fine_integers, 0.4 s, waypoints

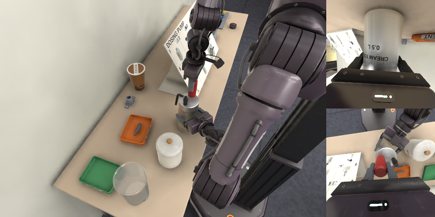R 317 25 259, 0 0 -100, -8 100 0, 33. L 324 43 97, 83 -49 -28, 51 86 0, 89. Base. Camera 105 589 853, 34 -53 -78, -87 -50 -4
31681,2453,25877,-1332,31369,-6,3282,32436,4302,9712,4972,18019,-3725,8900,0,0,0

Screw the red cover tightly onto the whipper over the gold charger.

31716,2447,25385,-1329,31360,-2,2303,32424,4296,9655,4974,18037,-3738,7901,-10,-10,0
